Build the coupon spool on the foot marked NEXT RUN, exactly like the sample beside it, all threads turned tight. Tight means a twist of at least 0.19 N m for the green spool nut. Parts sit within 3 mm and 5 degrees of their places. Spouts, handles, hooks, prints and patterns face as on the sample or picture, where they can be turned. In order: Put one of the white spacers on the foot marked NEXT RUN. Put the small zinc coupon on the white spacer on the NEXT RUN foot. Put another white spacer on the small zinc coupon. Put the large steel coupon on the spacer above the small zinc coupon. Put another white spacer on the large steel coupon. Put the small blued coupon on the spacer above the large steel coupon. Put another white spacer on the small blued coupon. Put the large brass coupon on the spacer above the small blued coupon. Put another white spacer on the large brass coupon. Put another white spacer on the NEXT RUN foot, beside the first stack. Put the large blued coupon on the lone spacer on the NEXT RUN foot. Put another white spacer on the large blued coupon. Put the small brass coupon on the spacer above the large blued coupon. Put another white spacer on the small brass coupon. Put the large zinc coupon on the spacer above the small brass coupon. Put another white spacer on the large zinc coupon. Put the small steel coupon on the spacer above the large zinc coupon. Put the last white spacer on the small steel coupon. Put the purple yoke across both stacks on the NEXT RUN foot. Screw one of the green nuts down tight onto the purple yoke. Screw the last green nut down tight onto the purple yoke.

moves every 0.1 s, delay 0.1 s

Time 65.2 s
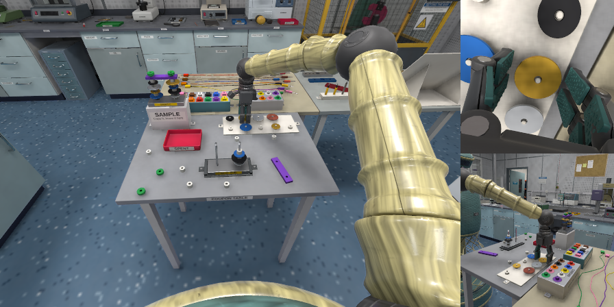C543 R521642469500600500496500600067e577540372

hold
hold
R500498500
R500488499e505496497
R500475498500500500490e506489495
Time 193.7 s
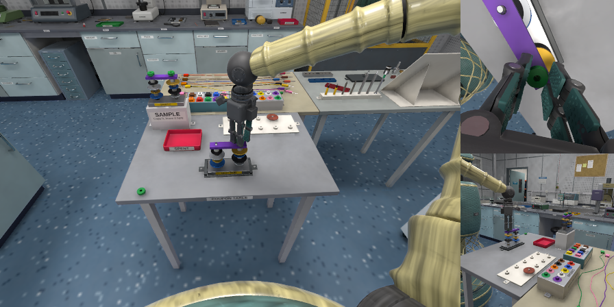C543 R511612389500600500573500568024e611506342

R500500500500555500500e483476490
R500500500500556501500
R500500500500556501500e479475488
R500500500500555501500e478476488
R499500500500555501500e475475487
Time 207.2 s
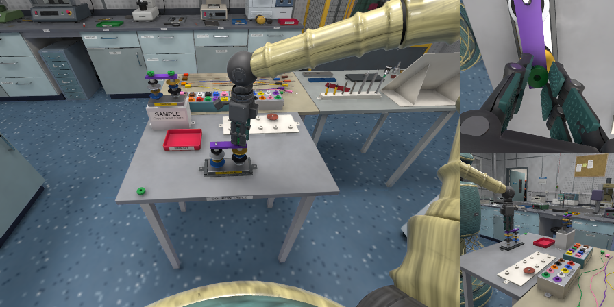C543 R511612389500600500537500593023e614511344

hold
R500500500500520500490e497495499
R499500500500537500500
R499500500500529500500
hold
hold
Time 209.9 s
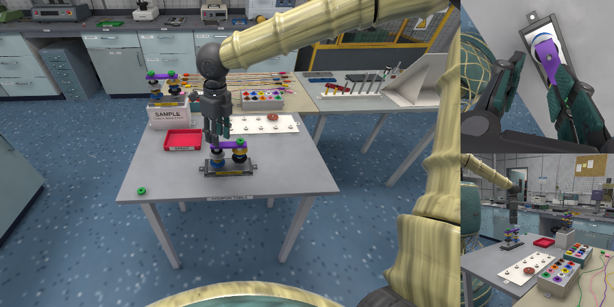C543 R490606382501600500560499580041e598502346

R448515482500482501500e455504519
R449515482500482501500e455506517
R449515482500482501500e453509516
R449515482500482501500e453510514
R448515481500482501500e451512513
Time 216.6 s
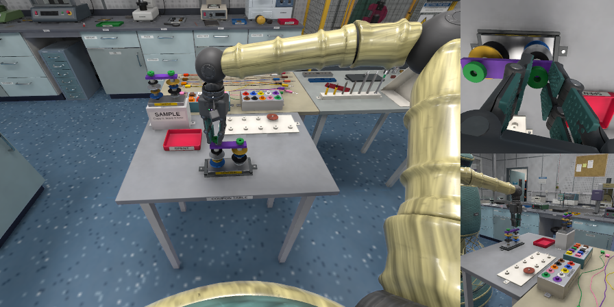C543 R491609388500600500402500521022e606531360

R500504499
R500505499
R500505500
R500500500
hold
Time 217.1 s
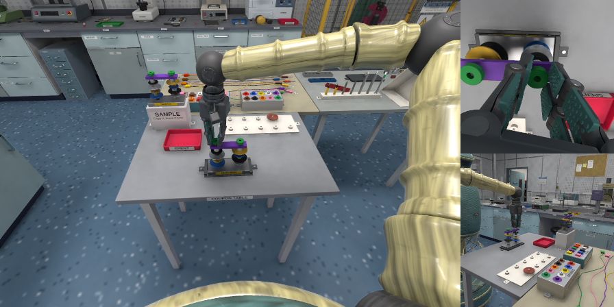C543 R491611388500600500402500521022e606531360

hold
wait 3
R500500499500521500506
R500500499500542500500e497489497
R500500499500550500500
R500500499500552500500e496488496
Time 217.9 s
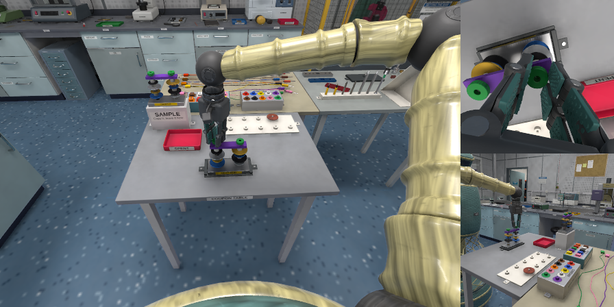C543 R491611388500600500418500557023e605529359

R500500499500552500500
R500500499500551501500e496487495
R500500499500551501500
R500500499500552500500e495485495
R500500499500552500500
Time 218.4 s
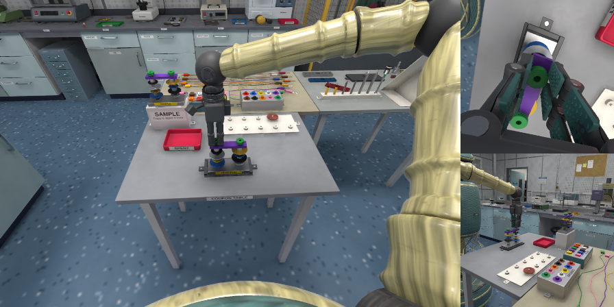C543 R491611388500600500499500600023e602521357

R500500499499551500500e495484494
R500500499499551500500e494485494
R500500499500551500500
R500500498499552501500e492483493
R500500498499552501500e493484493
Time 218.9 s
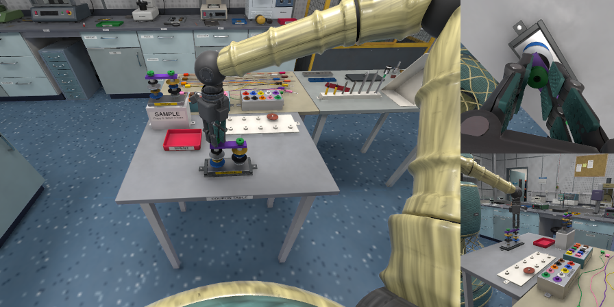C543 R491611388501600500581499559023e598512354

R500500498499551501500e491483493
R500500498499551501500
R500500498499552501500e488480490
R500500498500551501500e487481490
R499500498500551501500
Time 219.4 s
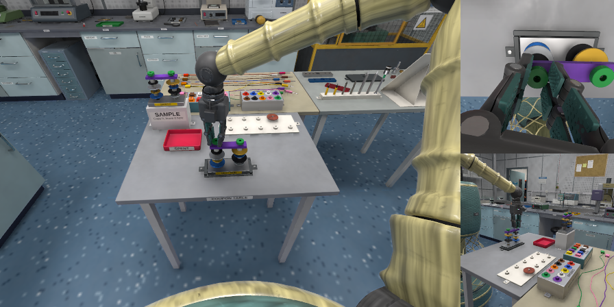C543 R491611388500600500595500468023e592502349

R499500498499551501500e483478488
R499500498500551501500e482479487
R499500498500548501515
R499500498500531500500e487486491
R499500499500512500500
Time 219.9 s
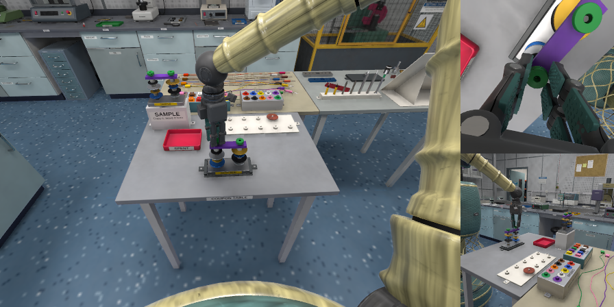C543 R491611388500600500535500406029e583490343

hold
R501500500500496500500
R499500499500477500500
R499500499500456500500e519521513
R501501501500446500500e523527516
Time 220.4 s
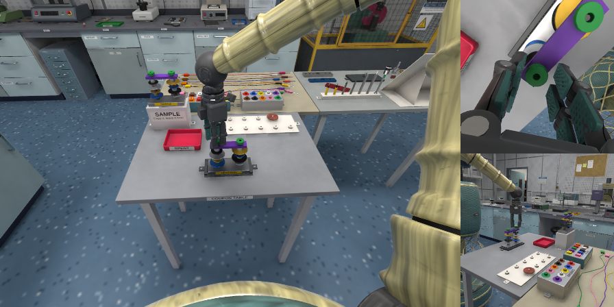C543 R491611388500600500551500414038e583491343

R501500501500445500500e521526514
R499499500500444499500e518525513
R499500499501444499500
R500501500500445500500e515523511
R500500500500444500500
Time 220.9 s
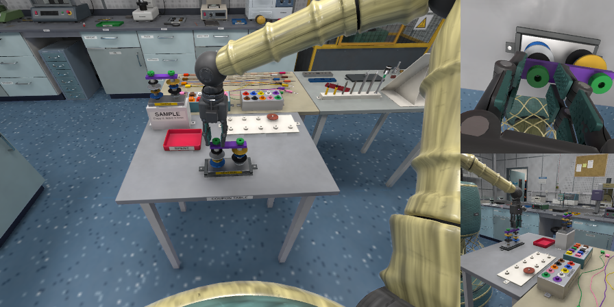C543 R491611388500600500600500501038e593504350

R500500500500445500500e512522509
R500500499500447499500
R500500499501447499500e509519508
R499500500500447500500
R500500500500447500500e508519507
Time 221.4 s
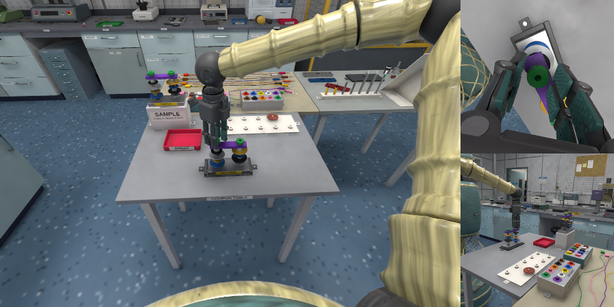C543 R491611388501600500552499585038e600515355

R500500500500447500500
R500500499500447500500e507517505
R499500500501448500500
R500500500501446499500e505515505
R500499500500446499500
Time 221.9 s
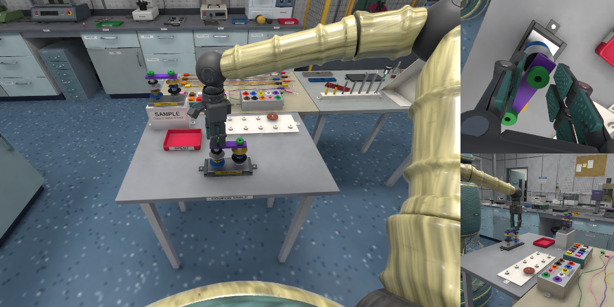C543 R491611388500600501458499591038e603524358

R500500499500447500500e505516505
R499500500500448500500
R500501500500447500500e504514504
R499500500500447500500
R500500499501447500500e503512503
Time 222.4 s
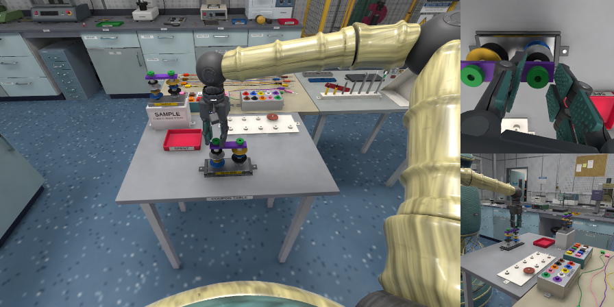C543 R491611388500600500401500514038e606531360

R500499500501447500500e502514504
R500500500500447499500
R500501500500448499500e502511503
R499500499500452500500
R500500499500471500500
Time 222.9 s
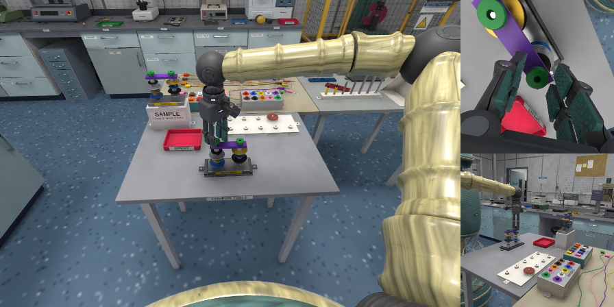C543 R491611388500600500433500426038e607537362

R500499500500490500500
hold
hold
R499499500
R499499500500500500482
hold
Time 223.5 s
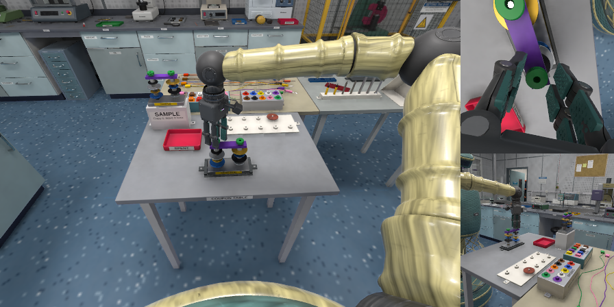C543 R491611388500600500447499415038e607538362

R500499500
hold
R500499500500504500500
R500499500500522500495e499499500
R500500500500542500500
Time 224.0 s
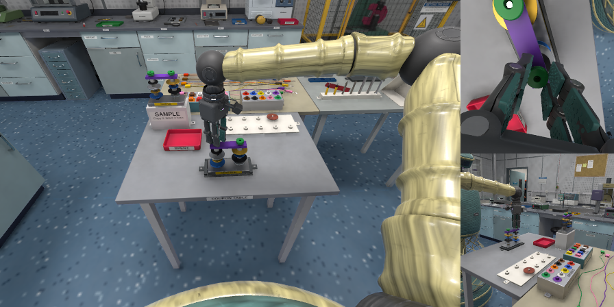C543 R491611388500600499441499419023e607538362

R500500500500551500500e499489497
R500500500500553500500e498489497
R500500500500553500500
R500500500500553501500e498488496
R500500500500554501500e499489496
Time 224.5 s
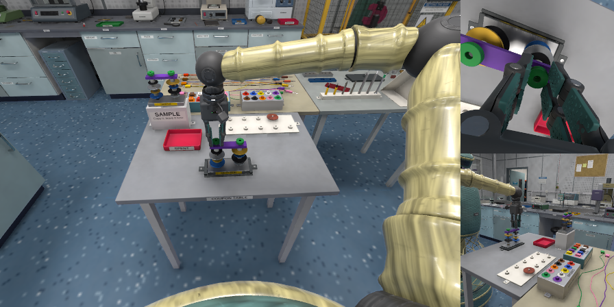C543 R491611388500600500400500500023e606533361

R500500500500554501500e498491497
R500500500500554501500
R500499500500552501500e497487495
R500499500500552501500
R501499500500554501500e497487495
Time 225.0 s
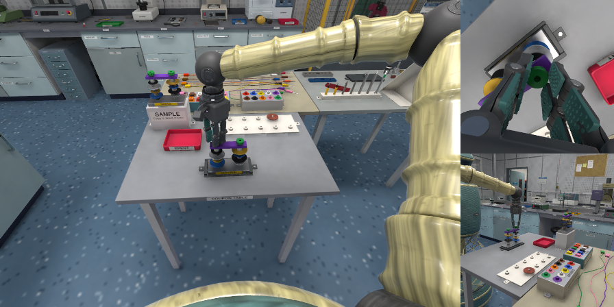C543 R491611388500600500445500584023e604526359

R501500500500553500500
R501500500500553500500e495485495
R500500500500553500500
R500500500500553500500e494484494
R500500499500553500500
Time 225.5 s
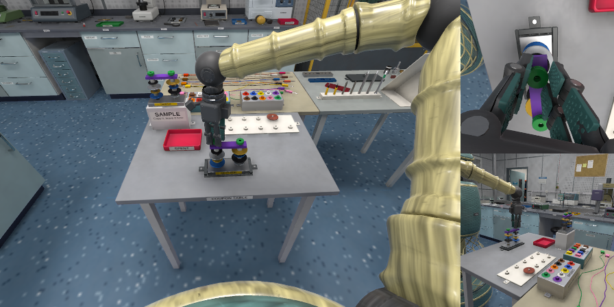C543 R491611388500600500540500592023e601518356

R501500499500553500500e493484493
R500500499500553500500
R500500499500555501500e491482492
R500500499500556501500
R500500499499555501500e489479491
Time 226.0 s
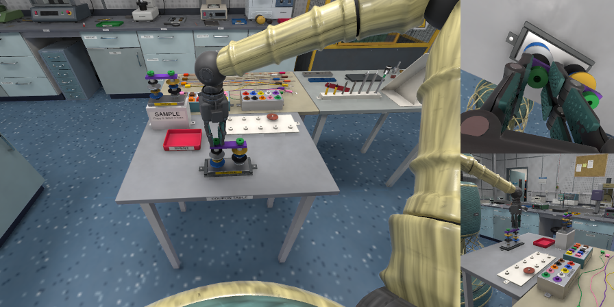C543 R491611388501600500599499515023e596509352

R500500499499556501500e488479490
R500500499500556501500e486478488
R500500499500555501500
R499500499500555501500e482475486
R499500499500551501514
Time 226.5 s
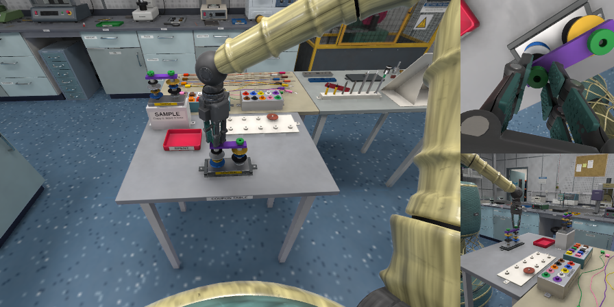C543 R491611388500600499563499423023e588496346

R499500499500530500500e488486491
R499500499501510500500
hold
R501499500500495500500
R500499499500475500500e512513508
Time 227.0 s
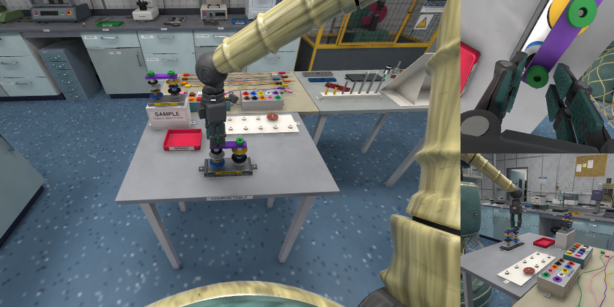C543 R491611388500600500531500405037e582490342

R499500500500455500500e520523514
R500501501500446500500e521526515
R500500500500444499500e519526514
R499499499501445499500
R499500500500444500500e516523511
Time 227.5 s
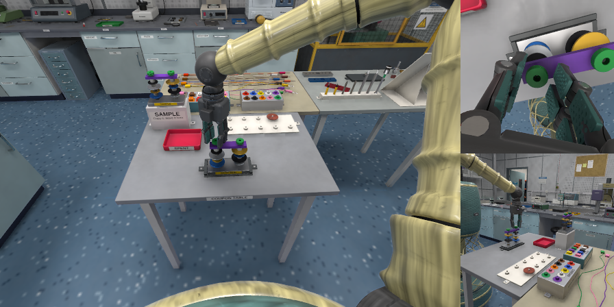C543 R491611388500600500592499462037e591500348

R500500500500444500500e514525512
R501501501500445500500
R500500500500445500500e511520508
R499499499501446500500e510520508
R500500499501447499500
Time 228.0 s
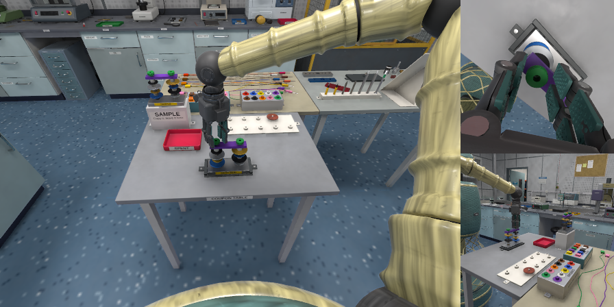C543 R491611388500600500580500560037e598512354

R500500500500447499500e507517507
R499500499500447499500
R499500500500447500500e508518506
R500500500500447500500
R500500500500447500500e507516505
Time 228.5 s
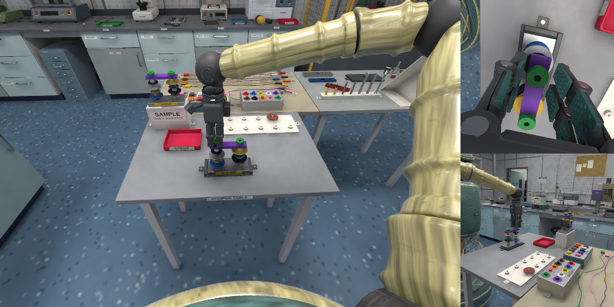C543 R491611388500600500494500600037e602521357

R500500500501447500500
R500500499500447500500e505515504
R500500500500447499500
R499500500501447499500e504515505
R499500500501446500500
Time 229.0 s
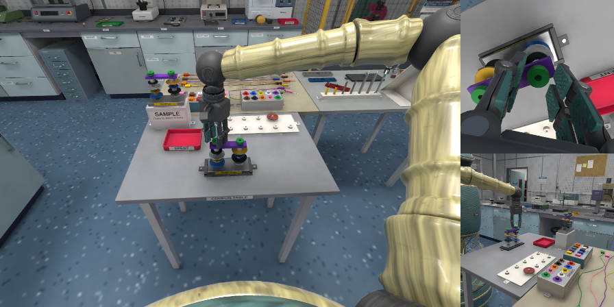C543 R491611388500600500413500550037e605529359

R500500499500447500500e503514504
R500500500500447500500
R500500500500447500500e503512503
R500500500500447499500
R500500499500447499500e501510503
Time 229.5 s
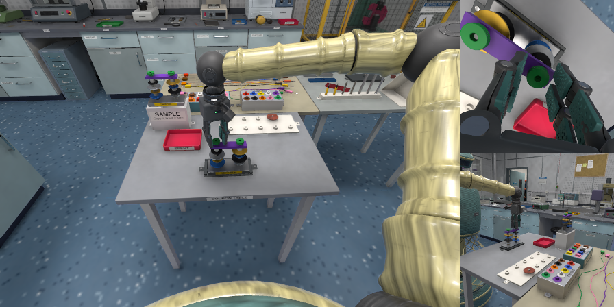C543 R491611388499600500411499454037e607536361

R499500499500454500500
R499500500500473500500
hold
hold
hold
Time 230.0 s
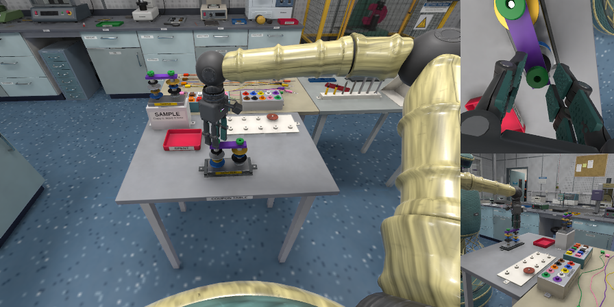C543 R491611388500600500447500415037e607539362

R500500500500500500483
hold
hold
hold
R500500500500507500500e501501500
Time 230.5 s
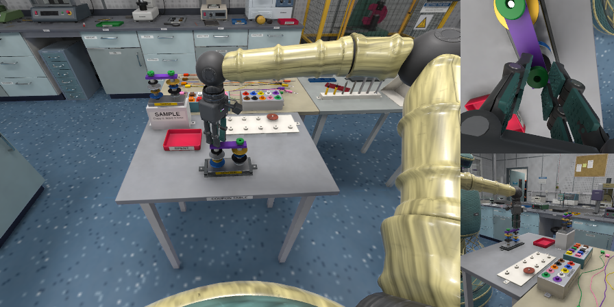C543 R491611388500600500447500415024e607539362

R500500500500527500494
R500500500500545500500e500493498
R500500500500552500500
R500500500500553501500e499490497
R500500500500553501500
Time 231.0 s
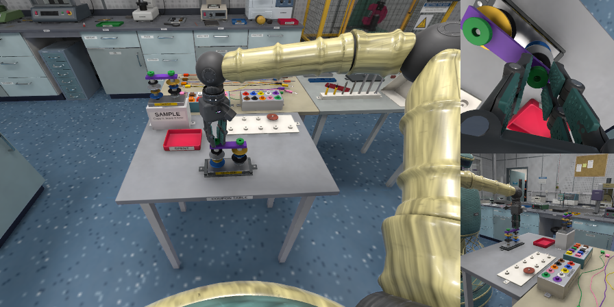C543 R491612388500600500406500465024e607536361

R500500500500553501500e498491497
R500500500500553501500
R500500500500553501500e498489496
R500500500500553501500
R500500500500553501500e497488496
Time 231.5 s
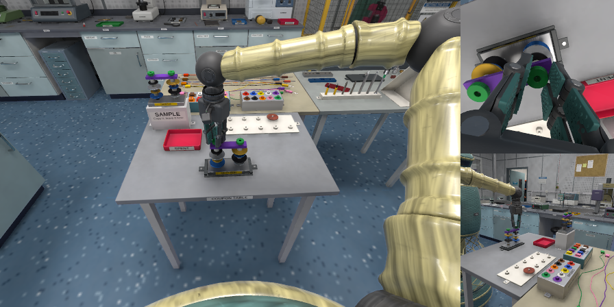C543 R491611388500600500419500559024e605530360

R500500500500554500500
R500500500500554500500e495487496
R501500500500553500500
R501500500500553501500e496485494
R501500500500553500500e495486495
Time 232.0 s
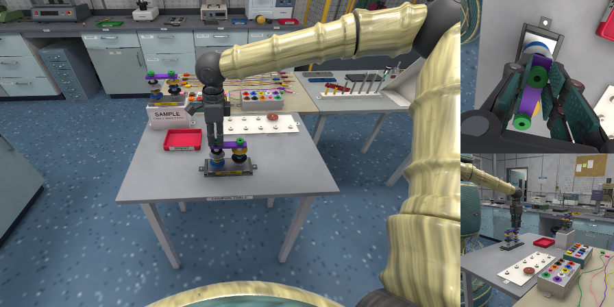C543 R491612388500600500505500600024e603522357

R500500500500554500500
R500500500500554500500e493483494
R500500499499553500500
R500500499499553501500e492483493
R500500499500553501500e492483492
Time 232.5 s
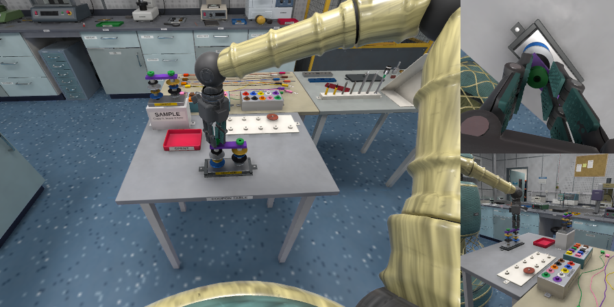C543 R491612388501600500587499550024e598513354

R500500499500553501500
R500500499500555501500e489480490
R500500499500555501500
R500500499500556501500e487478489
R500500499500556501500
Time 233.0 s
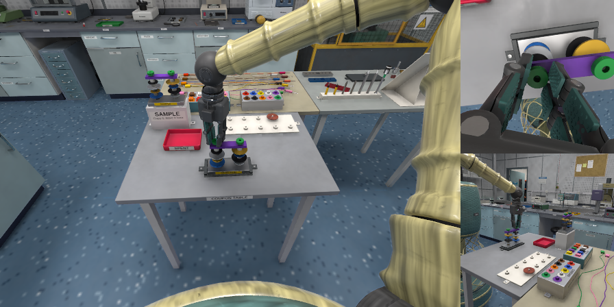C543 R491611388501600500588499453024e592502349

R500500499500555501500e482475486
R499500499500549501514e483478487
R499500499500528500500
R500500499501509500500
R500499500
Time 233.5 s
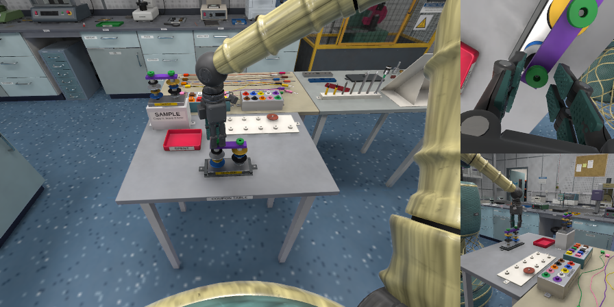C543 R491612388500600499531499405038e584492344

R500499500500493500500
R499500500500472500500e513515509
R499500500500453500500e521524514
R501500500500446500500e521526514
R501500500500445500500e518525513
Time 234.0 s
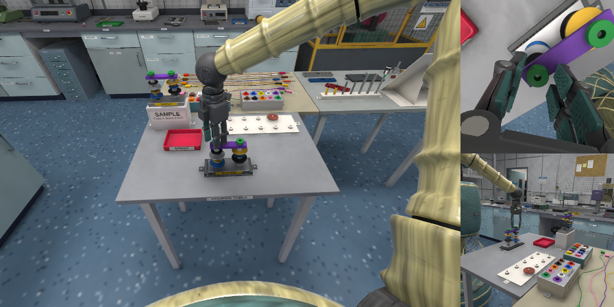C543 R491612388500600500571500429038e588497346

R500500499500444499500e516525512
R499500500500444499500
R500500500500446500500e512521509
R500500500501447500500e512521509
R500501500501447500500
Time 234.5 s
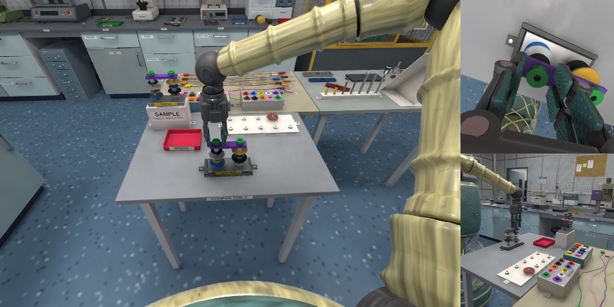C543 R491611388500600500597500525038e596509352

R499500500500448500500e509519508
R499500499500448499500
R500500500500447499500e509517506
R500500500500447500500
R500500500500447500500e508518506
